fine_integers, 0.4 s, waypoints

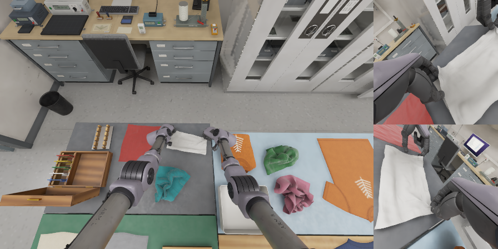R 540 -148 824, 0 7 -100, 79 61 5, 0, tips 16 44 122, 21 55 126, 5 52 124, -12 43 56, -28 40 51. L 572 93 827, -1 -7 -100, -91 42 -2, 40, tips 15 -20 124, 23 -74 125, 5 -74 125, -11 -40 66, -27 -38 59. Base. Camera 220 -2 1772, 41 -1 -91, -3 -100 0
54021,-14787,82361,-13676,-27952,-1057,0,1586,4449,12232,2115,5546,12572,500,5197,12449,-1175,4272,5624,-2775,4018,5090,57228,9346,82670,16675,-26103,840,3989,1482,-1956,12424,2296,-7442,12534,500,-7447,12520,-1127,-3974,6640,-2711,-3791,5948,0,0,0

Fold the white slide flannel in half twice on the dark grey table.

54020,-14788,82363,-13680,-27949,-1058,0,1886,6655,11128,2021,3993,11935,500,4023,11758,-1153,4191,5678,-2733,3943,5153,57303,9549,82890,16644,-26083,885,3967,1473,-1978,12423,2285,-7357,12474,500,-7446,12473,-1146,-3972,6651,-2721,-3803,5962,8,1,0
